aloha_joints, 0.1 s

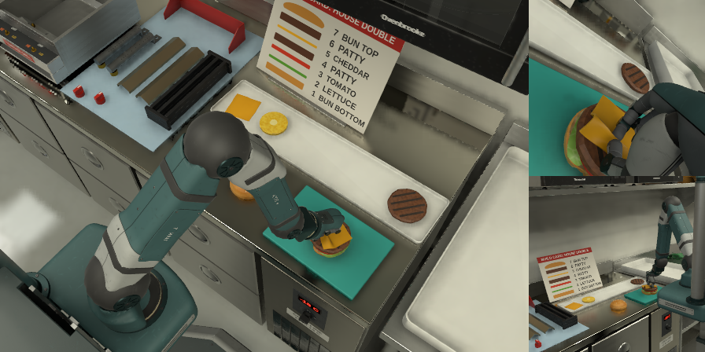R joints 26 35 132 -25 0, 480 -187 52, 2 -1 -100, 90 -43 2, 0, tips 18 38 105, 20 54 107, 6 45 63. Torso joints 735. Base. Camera -46 -446 1207, 42 35 -84, 61 -79 -3
[0.451, 0.612, 2.304, -0.444, -0.001, 0.00, 0.018, 0.038, 0.105, 0.020, 0.054, 0.107, 0.006, 0.045, 0.063, 0.735, 0.000, 0.000, 0.000]

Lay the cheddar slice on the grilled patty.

[0.451, 0.620, 2.303, -0.449, -0.001, 0.00, 0.018, 0.039, 0.104, 0.019, 0.052, 0.106, 0.006, 0.045, 0.063, 0.735, 0.000, 0.000, 0.000]
